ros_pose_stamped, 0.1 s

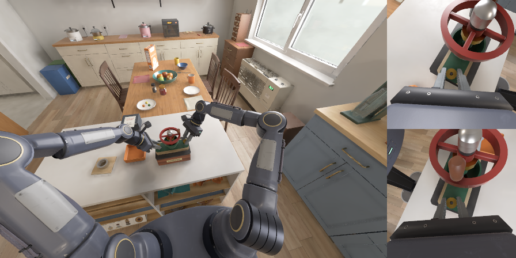R 510 -69 123, -22 51 -83, 92 39 0, 24. L 512 88 124, 22 -51 -83, -92 -39 -1, 26. Base. Camera 50 -17 721, 66 -15 -73, -22 -98 0
right_pose: {position: {x: 0.5101, y: -0.0695, z: 0.1234}, orientation: {x: -0.527, y: -0.799, z: -0.158, w: 0.242}}
right_gripper: {position: 0.0241}
left_pose: {position: {x: 0.5115, y: 0.0880, z: 0.1242}, orientation: {x: 0.797, y: -0.528, z: 0.245, w: 0.159}}
left_gripper: {position: 0.0258}
base: {forward: 0.0000, left: 0.0000, turn_left: 0.000}

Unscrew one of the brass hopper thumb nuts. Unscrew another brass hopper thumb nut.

right_pose: {position: {x: 0.5110, y: -0.0686, z: 0.1226}, orientation: {x: -0.372, y: -0.880, z: -0.113, w: 0.273}}
right_gripper: {position: 0.0143}
left_pose: {position: {x: 0.5107, y: 0.0878, z: 0.1235}, orientation: {x: 0.881, y: -0.374, z: 0.266, w: 0.113}}
left_gripper: {position: 0.0172}
base: {forward: 0.0002, left: 0.0000, turn_left: 0.000}
